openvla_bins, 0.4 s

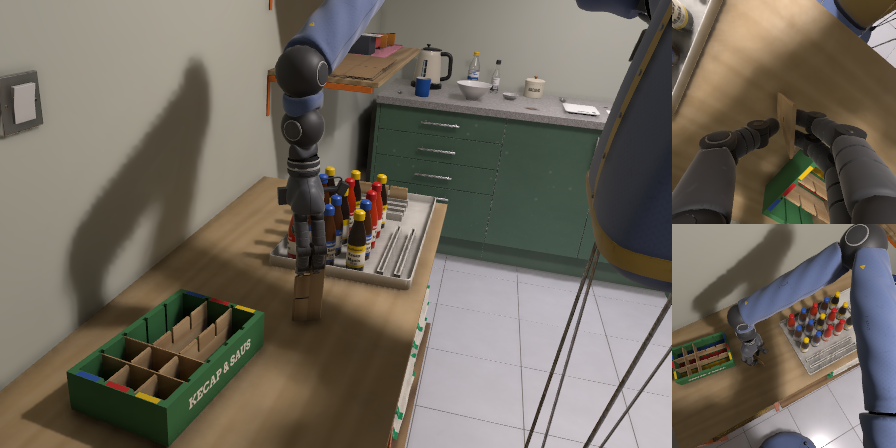R -57 72 1162, 1 93 36, 24 35 -90, 11, tips 0 -18 177, 15 16 178, -15 16 178. Base. Camera 663, 7 -92 -39

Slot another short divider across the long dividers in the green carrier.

132 135 132 113 104 178 18 128 128 128 128 128 128 128 128 128 128 128 128
